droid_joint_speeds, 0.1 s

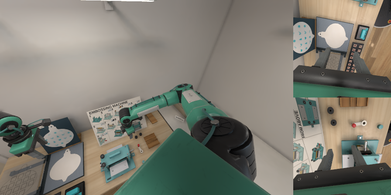R joints 58 50 -88 111 62 -76 -17, 480 -234 156, 0 0 -100, -99 16 0, 48. L joints 101 33 -115 96 -82 70 -48, 608 157 333, 0 0 -100, -95 31 0, 59. Torso joints 865. Base. Camera 117 -59 844, 54 -52 -66, -69 -73 0

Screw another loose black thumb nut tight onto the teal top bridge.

[-0.15, 0.16, -0.11, -0.38, 0.03, 0.46, -1.06, 0.56, 0.00, 0.00, 0.00, 0.00, 0.00, 0.00, 0.00, 0.46, -0.001, 0.000, 0.000, 0.00]
